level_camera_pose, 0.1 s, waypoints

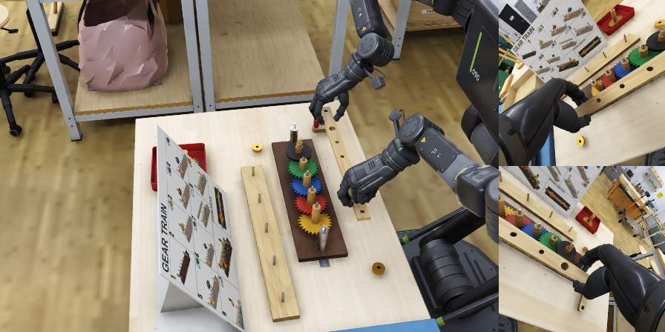R 200 946 1152, 0 100 1, -99 0 -12, 25, tips 15 27 124, 24 67 125, 6 67 125, -10 42 56, -22 42 51. L 237 947 857, 0 100 0, 99 0 13, 25, tips 15 -27 124, 23 -67 125, 6 -67 125, -10 -42 56, -22 -41 51. Base. Camera 1084, -1 70 72, 100 2 0
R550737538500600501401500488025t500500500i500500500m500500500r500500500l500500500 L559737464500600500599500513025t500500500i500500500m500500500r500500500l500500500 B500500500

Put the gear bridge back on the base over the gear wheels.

R529738535500600500401500488011t502518495i499491498m499492497 L538738461500600500599500513010t502481494i499508498m500510497r500498499l501502501 B501500500
